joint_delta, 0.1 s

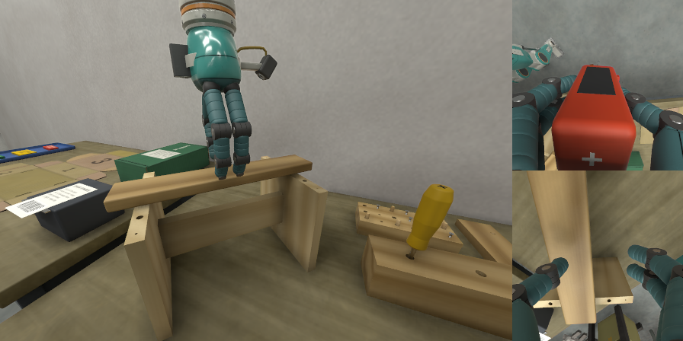R joints 108 26 -81 81 102 -86 -130, 450 51 988, -2 -1 -100, -90 -43 3, 64, tips 0 -41 145, 12 40 146, -12 40 146. L joints 100 142 -74 119 -65 106 59, 167 527 1134, -2 1 -100, 54 84 -1, 35, tips 0 25 144, 12 -27 146, -12 -27 146. Torso joints 477. Base. Head 0 22. Camera 201 0 1068, 93 0 -38, 0 -100 0

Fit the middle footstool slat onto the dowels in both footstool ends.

R480557495504503493443500t500500500i500500500m500500500 L499497500500500501502485t500456473i500540480m500538484 B500500500
